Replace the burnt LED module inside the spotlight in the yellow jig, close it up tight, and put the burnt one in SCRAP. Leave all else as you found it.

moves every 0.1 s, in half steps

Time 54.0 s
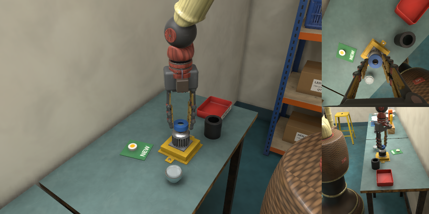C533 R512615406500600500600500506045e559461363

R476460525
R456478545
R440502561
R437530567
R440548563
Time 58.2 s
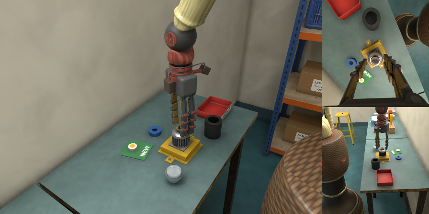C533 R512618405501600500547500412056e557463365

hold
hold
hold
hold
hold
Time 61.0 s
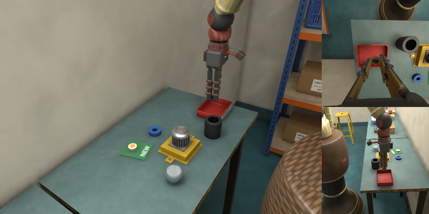C533 R548621456500600499445499416028e573472393

R511524511
R502512502
R500500500502500500500
hold
hold
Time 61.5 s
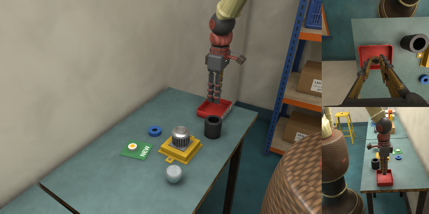C533 R550625458500600500444500417028e573475395

hold
hold
R500498498
hold
R500498496
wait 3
R502508500
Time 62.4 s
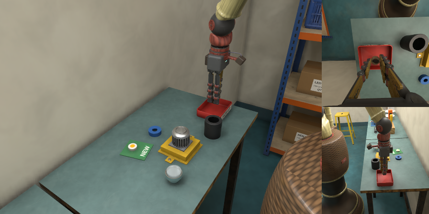C533 R549625458500600500444500417028e573475395

R502522500
R502536498
R500538498
R500532498
R502522498
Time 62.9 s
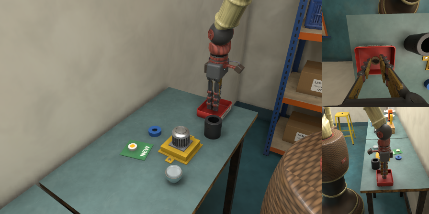C533 R549634458500600499444500417028e572480399

R502512498
R502506498
hold
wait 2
R502496500500500500516
hold
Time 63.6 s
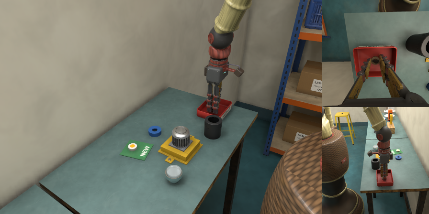C533 R549636458500600500444500417028e571482400

hold
R500498498
hold
hold
R502496498
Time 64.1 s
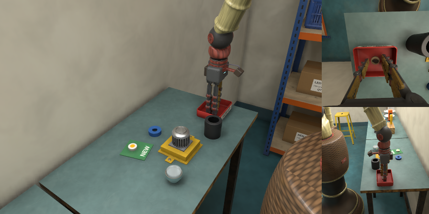C533 R549636458500600500444500417045e571482400

hold
R502488498
R502470498
R498456496500498500500
R489450491500496500500
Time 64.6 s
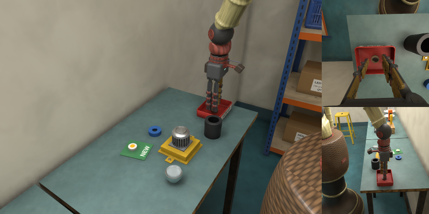C533 R549631458500600500444500417045e572478398

R467458477500492500500
R442468460500486500500
R420480444500484500500
R411486439500484500500
R409490437500484500500
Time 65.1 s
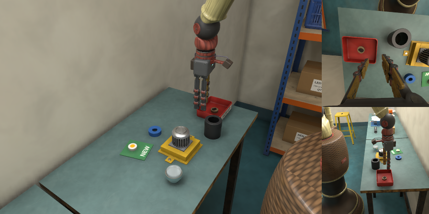C533 R533624447501600500454500411045e565473389

R409492437498484500500
R409494437498484502500
R409496437498482502500
R411498437500482502500
R411500439500484502500
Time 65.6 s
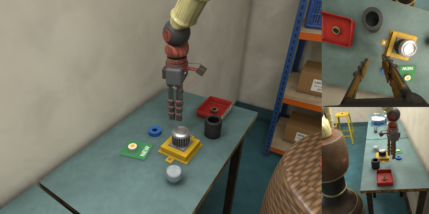C533 R509624431501600500468501405045e552473380

R411504437498484502500
R411506437498484502500
R411506439498484502500
R411508439498484502500
R418512442498484502500
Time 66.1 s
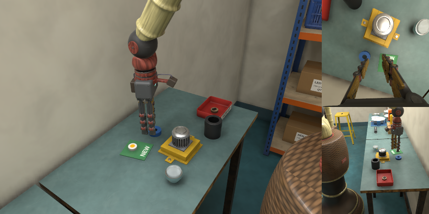C533 R485626415501600500482500402045e539477373

R429516451500488502500
R448518463500494502500
R471518477
R489512489498498502500
hold
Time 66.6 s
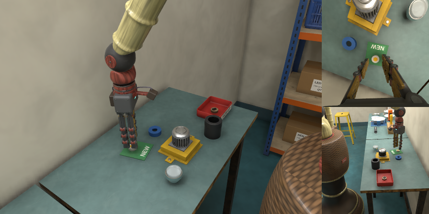C533 R472631407501600500488500401045e531482370

R500498500
hold
hold
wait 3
R504496500
R506494499
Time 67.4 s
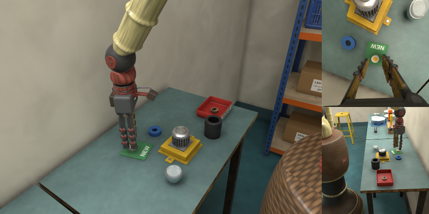C533 R472631407500600500489500401045e531483370

hold
hold
hold
R500510500
R498520502
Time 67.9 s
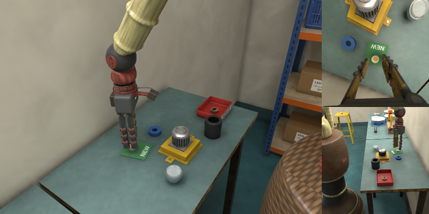C533 R472632407500600500488500401045e531483370

R500524500
R502518500
R504510498
hold
hold
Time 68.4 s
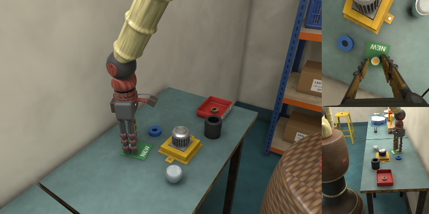C533 R472637407500600500488500401045e529486371

R504496500500500500481
hold
R502496500
hold
hold
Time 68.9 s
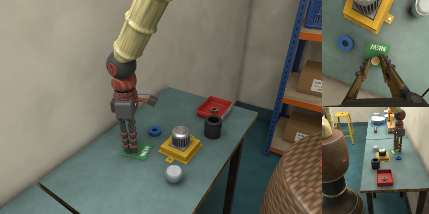C533 R472637407500600500488500401031e529486371

hold
R502494500
R504486500500496500500
R506472499500490500500
R514450499500484500500
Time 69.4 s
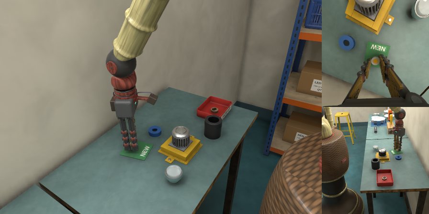C533 R472634407501600499492500400029e530484371

R528432499500478500500
R552426499500476500500
R574432496500476500500
R586442497500476500500
R594452496500476498500
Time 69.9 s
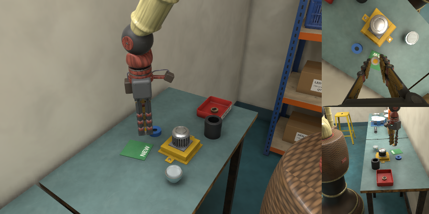C533 R486618406499600500513500401029e544470366

R598466496500476498500
R598476496500478498500
R588490497500482498500
R572500498500486498500
R548510499500492498500
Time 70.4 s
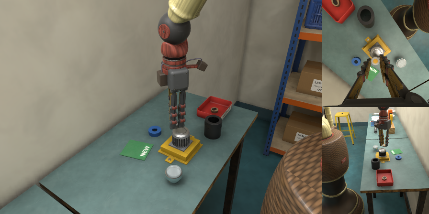C533 R509613406500600500530500405029e558462363

R526514499
R512510497
hold
hold
hold
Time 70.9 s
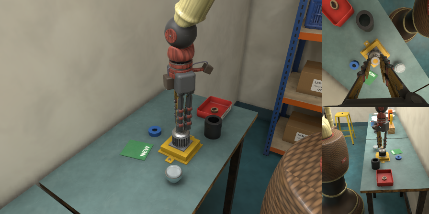C533 R512616405500600500531500405029e559462363

R502504502
R502510502
R502512500
R502506500
R504502500
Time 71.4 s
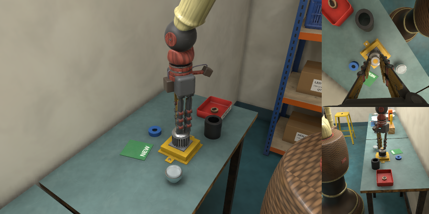C533 R512618406500600500531500405029e557463365

hold
hold
R504500500500500500531
hold
hold
hold
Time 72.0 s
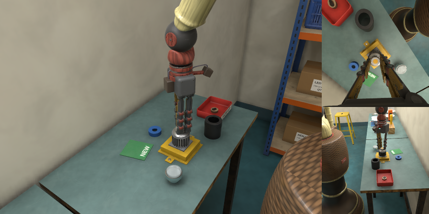C533 R512619406500600499531499405033e557464365

R502496498
hold
hold
hold
R502488500500488500500
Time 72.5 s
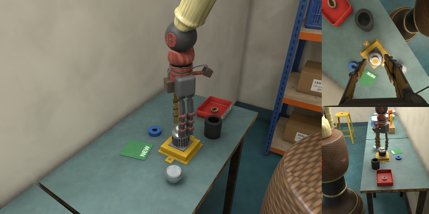C533 R512618405500600500531500405060e557464365

R502472502500468500500
R491460511500444500500
R473462529500420500500
R451478549500404500500
R435502567500398500500
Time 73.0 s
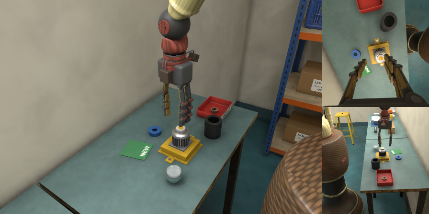C533 R507611411501600500577499436060e557463366

R429524572500398500500
R435546567500398500500
R449558552500408502500
R467566534500428504500
R484558518502456504500
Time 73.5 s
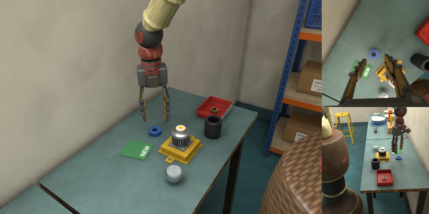C533 R491624427501600499599499515060e543477379

R497542506502480502500
R500522500
hold
R504500500
hold
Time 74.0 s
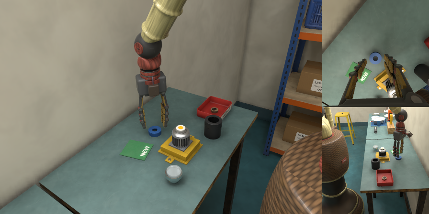C533 R490631428501600500597499523060e541482381

hold
hold
R502514500
R504528500
R504534500
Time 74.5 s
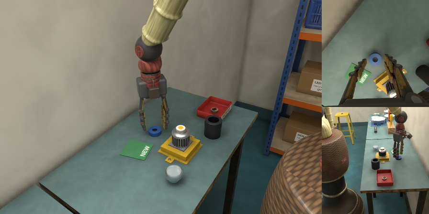C533 R490634428501600499597499523060e539484382

R502522502
R504512500
hold
hold
hold
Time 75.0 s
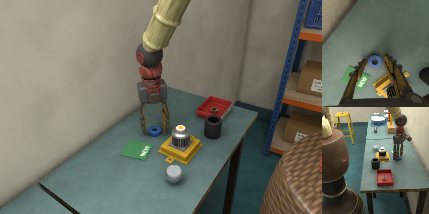C533 R490638428501600500597500523060e538486383

R502496498500500500460
R502496500500500500460
R502496500500500500460
hold
R502496498500500502460
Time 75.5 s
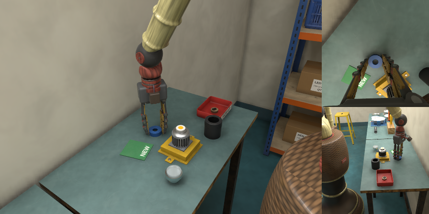C533 R490638428501600500597499523046e538486383

R502496500500500502460
R504496500500500500490
R504498500500500500490
R502496498500500500490
R502486498
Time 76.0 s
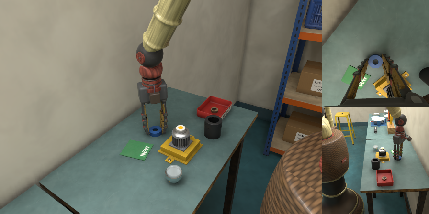C533 R490638428500600500597500523045e538486383

R502470500
R504442500
R506420497
R509402493
R513394489
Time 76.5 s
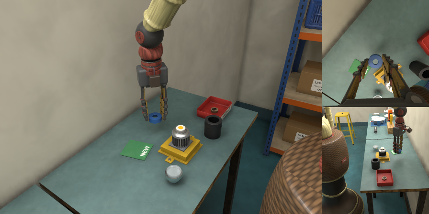C533 R491620427500600500597500523045e544476378

R522394480
R531402471
R546424455
R556452442
R564494435
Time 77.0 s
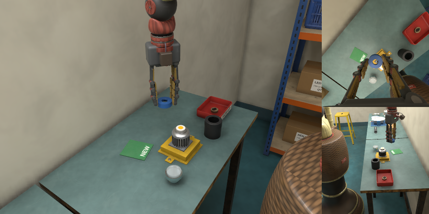C533 R501601416500600500597500523045e558461365

R566528435
R555550446
R540552462
R524542477
R513528489
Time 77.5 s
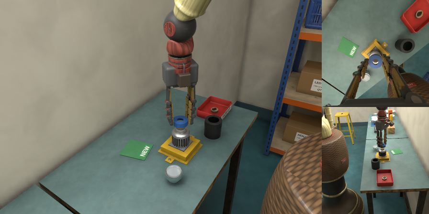C533 R512613406500600500597500523045e560461362

R508512495
hold
hold
hold
R500504500
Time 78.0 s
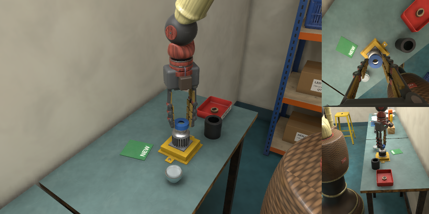C533 R512614405500600500597500523045e560461363

R500512500
R500514500
R502512500
R504508498
R504506498
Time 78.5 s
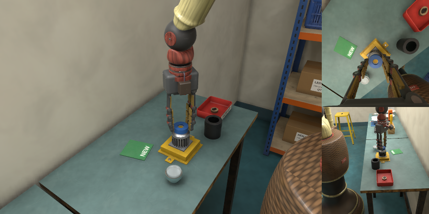C533 R512618405500600500597500523045e558463365

hold
hold
R504500500500522500500
R504500500500548500500
R504500500500576500500
